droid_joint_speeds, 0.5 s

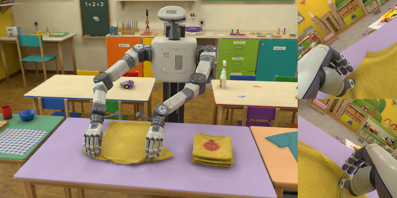R joints 62 36 -65 54 48 -25 28, 808 -311 28, 38 10 -92, 92 0 38, 18, tips 15 31 124, 21 64 126, 4 63 127, -13 64 123, -29 66 110. L joints 73 -9 -89 30 23 -36 75, 810 -69 31, 38 -10 -92, -92 0 -38, 14, tips 15 -34 124, 21 -62 126, 4 -64 125, -13 -65 123, -29 -67 110. Torso joints 578. Camera 1933 89 752, -92 -13 -37, -13 99 -1

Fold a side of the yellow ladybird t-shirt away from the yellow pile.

[0.02, -0.02, 0.00, -0.05, 0.02, 0.02, -0.04, 0.64, 0.000, 0.000, 0.000, 0.000, 0.004, -0.001, 0.000, 0.001, -0.003, 0.002, 0.006, -0.002, 0.001, 0.002, -0.001, 0.01, -0.05, 0.01, -0.11, 0.01, 0.06, -0.03, 0.63, 0.000, 0.002, 0.001, 0.000, -0.005, -0.001, 0.000, -0.005, -0.001, 0.000, -0.002, -0.001, 0.003, -0.006, -0.002, 0.000]
